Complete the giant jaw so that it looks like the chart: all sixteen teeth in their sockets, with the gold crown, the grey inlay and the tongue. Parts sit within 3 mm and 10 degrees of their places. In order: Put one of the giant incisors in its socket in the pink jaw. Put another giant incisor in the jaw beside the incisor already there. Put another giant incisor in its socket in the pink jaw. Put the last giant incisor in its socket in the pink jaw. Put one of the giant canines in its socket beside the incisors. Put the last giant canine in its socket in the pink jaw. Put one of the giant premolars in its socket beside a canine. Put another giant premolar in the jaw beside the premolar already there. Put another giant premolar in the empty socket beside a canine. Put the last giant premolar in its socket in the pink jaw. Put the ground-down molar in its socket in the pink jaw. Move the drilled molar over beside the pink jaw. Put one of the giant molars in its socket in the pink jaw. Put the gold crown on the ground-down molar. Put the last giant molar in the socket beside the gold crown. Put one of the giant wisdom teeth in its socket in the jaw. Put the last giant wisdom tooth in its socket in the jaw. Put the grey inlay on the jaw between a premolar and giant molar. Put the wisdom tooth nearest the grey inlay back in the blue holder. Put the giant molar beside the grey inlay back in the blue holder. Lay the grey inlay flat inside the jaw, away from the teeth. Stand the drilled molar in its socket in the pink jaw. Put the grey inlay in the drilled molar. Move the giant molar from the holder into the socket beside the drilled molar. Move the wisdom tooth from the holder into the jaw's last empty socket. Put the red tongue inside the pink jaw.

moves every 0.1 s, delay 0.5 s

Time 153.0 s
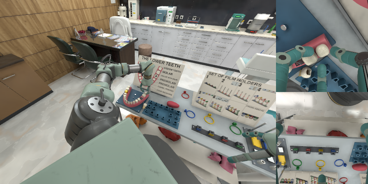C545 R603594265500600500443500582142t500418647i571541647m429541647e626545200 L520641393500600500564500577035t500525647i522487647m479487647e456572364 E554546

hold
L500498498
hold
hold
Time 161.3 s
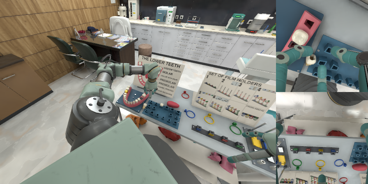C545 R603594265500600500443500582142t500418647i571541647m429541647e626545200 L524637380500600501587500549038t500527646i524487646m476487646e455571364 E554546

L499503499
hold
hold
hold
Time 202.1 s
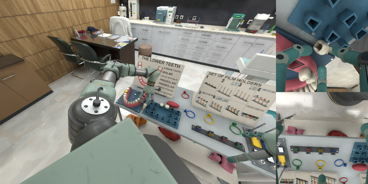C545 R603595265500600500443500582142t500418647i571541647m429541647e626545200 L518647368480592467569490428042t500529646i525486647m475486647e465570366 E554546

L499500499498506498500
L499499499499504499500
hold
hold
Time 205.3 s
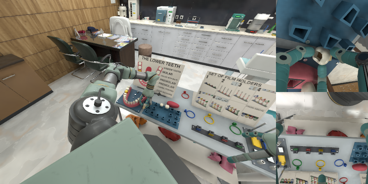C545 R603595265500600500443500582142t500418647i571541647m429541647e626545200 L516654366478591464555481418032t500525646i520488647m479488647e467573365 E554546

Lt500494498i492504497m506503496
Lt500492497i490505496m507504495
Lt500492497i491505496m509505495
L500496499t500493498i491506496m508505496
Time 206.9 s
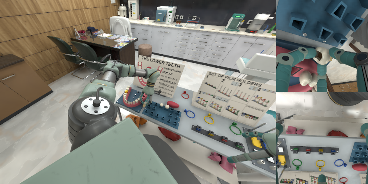C545 R603595265500600500443500582142t500418647i571541647m429541647e626545200 L516647366478591464555481418024t500523646i517489646m485491646e465570366 E554546

L499493501502490507500
L498489503505478514500
L498487506510464523500
L497489508514455529500
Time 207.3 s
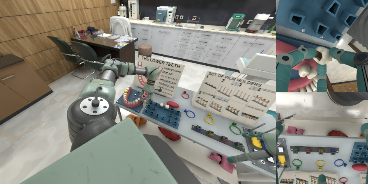C545 R603595265500600500443500582142t500418647i571541647m429541647e626545200 L516643366478591464555481418024t500523646i517489646m485491646e465568366 E554546

L497492509518450533500t500492497i490507495
L497495510520448535500t500491496i489508494m509505496
L497496510523448536500t500490496i487509493m510506496
L496498510524448536500m510506495
L496498510526449536500t500490496
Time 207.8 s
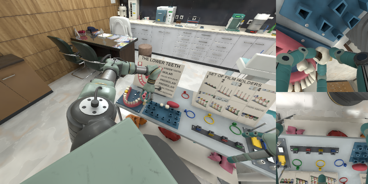C545 R603595265500600500443500582142t500418647i571541647m429541647e626545200 L516641367474589464569491429024t500523646i517489646m485491646e467567367 E554546

L496499510528450536500m510506495
L496499510530451536500i486509492
L496499510532452536500e537501496
L496499510534454536500e537498494
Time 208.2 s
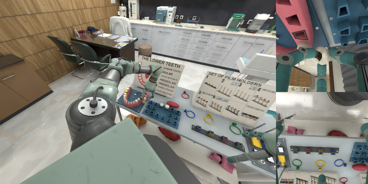C545 R603595265500600500443500582142t500418647i571541647m429541647e626545200 L514639371462585464592531476024t500522646i517489646m485491646e474567367 E554546

L496498510534457535500e539498493
L497499509532462532500e538500491
L497499507529468527500e534502492
L498501505524475522500
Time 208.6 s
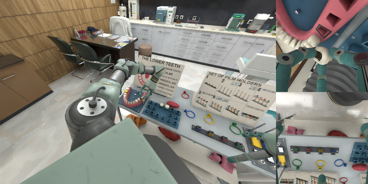C545 R603595265500600500443500582142t500418647i571541647m429541647e626545200 L513639374450578463570561536024t500522646i517489646m486491646e482568366 E554546

L498501504519481517500
L498501502513488511500
Lt500493498i490507495m505503498
hold
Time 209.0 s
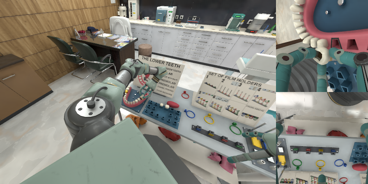C545 R602594265500600500443500582142t500418647i571541647m429541647e626545200 L511639378440571463518557580024t500522646i517489646m486491646e492567364 E554546

hold
Lt500493497m506504497
hold
hold
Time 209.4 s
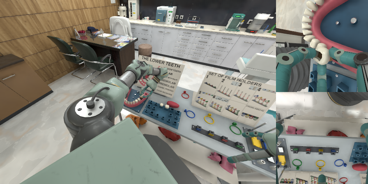C545 R602594265500600500443500582142t500418647i571541647m429541647e626545200 L511639380434566463487538592024t500522646i517489646m486491646e499569362 E554546

hold
L499498497
hold
hold
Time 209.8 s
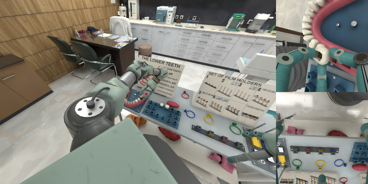C545 R602594265500600500443500582142t500418647i571541647m429541647e626545200 L511640380434566464484535592024t500523646i517489646m485491646e499569362 E554546

hold
L499499498
L499501497499500498500
L499503497498499497500
L499505497
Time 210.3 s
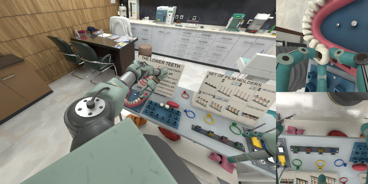C545 R602594265500600500443500582142t500418647i571541647m429541647e626545200 L511640380434566464484535592024t500523646i517489646m485491646e499569362 E554546

L498506498
L499506498
L499506498
L499506498
L499506498
L499506497
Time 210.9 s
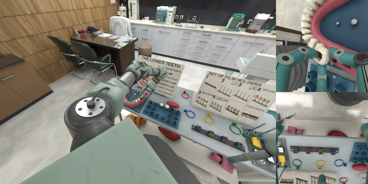C545 R602594265500600500443500582142t500418647i571541647m429541647e626545200 L511641380435566463485537592024t500523646i517489646m485491646e499570362 E554546

L499504497
hold
hold
Lt499493497i491508494m507503497
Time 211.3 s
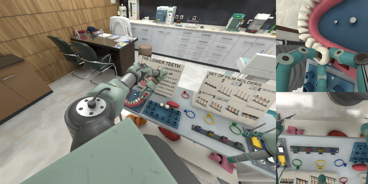C545 R602594265500600500443500582142t500418647i571541647m429541647e626545200 L510643380436567462484537592024t500522646i517489646m485491646e500571362 E554546

hold
hold
Lt500496499i495504498m504501499
Lt500500501i500500501m500501500
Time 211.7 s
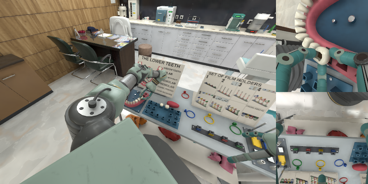C545 R602594265500600500443500582142t500418647i571541647m429541647e626545200 L510645380436567462484537592024t500523646i517489646m485491646e500573361 E554546

Lt500502500i501499500m499499500
L499498498t500503500i502499500m497499500
Lt500505500i504498500m496498500
Lt500506500i505497500m493496500
Lt500507501i505498500
Lt500507501m495497500
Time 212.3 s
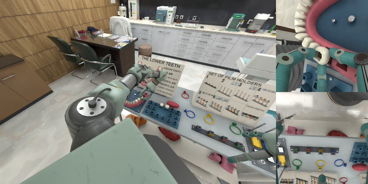C545 R602594265500600500443500582142t500418647i571541647m429541647e626545200 L510645380436567462484537592025t500523646i517489647m484491647e500573361 E554546

Lt500507501
L499499498t500507502
Lt500507502
hold
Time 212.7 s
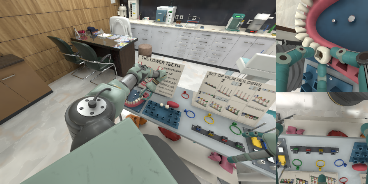C545 R602594265500600500443500582142t500418647i571541647m429541647e626545200 L511645380436567462484537592034t500526645i521487646m480488646e500573361 E554546

L499499499t500507502
L500498499
L502496501
L505493502t500507502
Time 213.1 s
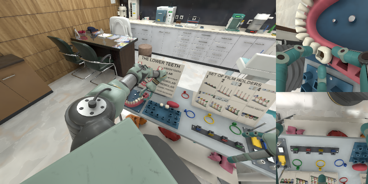C545 R602594266500600500443500582142t500418647i571541647m429541647e626545200 L511645380436567462484537592040t500528645i524486646m476486647e501573361 E554546

L509489504t500506502
L512485506
L513483506t500496500
L512484505t500493499
L509487503t500493499
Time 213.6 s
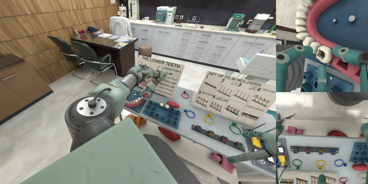C545 R602594266500600500443500582142t500418647i571541647m429541647e626545200 L511645380436566462484537592041t500530646i524486646m476486647e501573361 E554546

hold
hold
L499497497
hold
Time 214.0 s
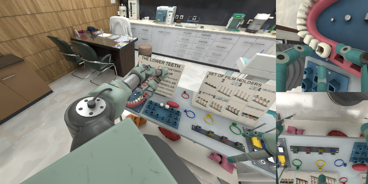C545 R602594265500600500443500582142t500418647i571541647m429541647e626545200 L514642382436566462484537591045t500535648i524486646m476486647e507572359 E554546

hold
hold
hold
hold
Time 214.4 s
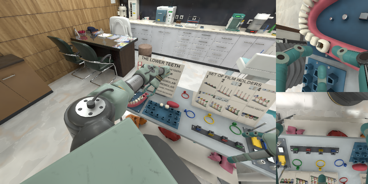C545 R602594265500600500443500582142t500418647i571541647m429541647e626545200 L517639384436567462484537592040t500529647i524486646m476486647e512572357 E554546

L497497495
hold
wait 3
L494499500496507492500t500495499i497502500m503502500
L490500504492515484500t500494499i496502500m504502500
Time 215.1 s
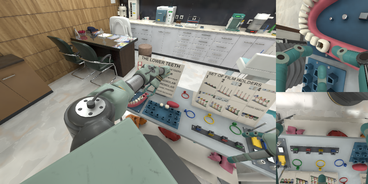C545 R602594265500600500443500582142t500418647i571541647m429541647e626545200 L517639384436567462484537592040t500529647i524486646m476486647e512572357 E554546

L485501509488525474500t500494500i496502500m504502500
L482502512486532468500t500495500i496502500m504502500
L481502514486537466500t500496500i496502500m504503500
L481502515487540465500t500498499i497502499m504502499
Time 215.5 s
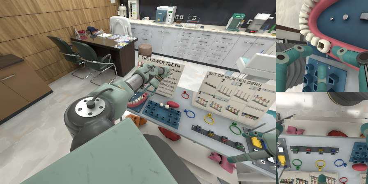C545 R602594265500600500443500582142t500418647i571541647m429541647e626545200 L517639384436567462484537592040t500529647i524486646m476486647e511571357 E554546

L482502516490543466500t500494498i492505497m508505497
L482503516492544467500t500498499i498501499m502501499
L482503516495546469500t500496499i495503498m505503498
L482503516497547471500t500503502i503499502m497498502
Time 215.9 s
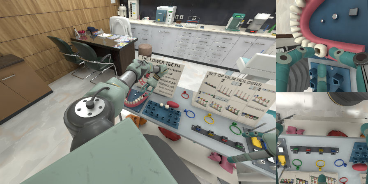C545 R602594265500600500443500582142t500418647i571541647m429541647e626545200 L514640386443575467512547587029t500522647i520488647m480488647e497567363 E554546

L481503516500547473500
L482504515502547475500t500503501i503498502m497498502
L483504514503543478500
L485504512505539481500
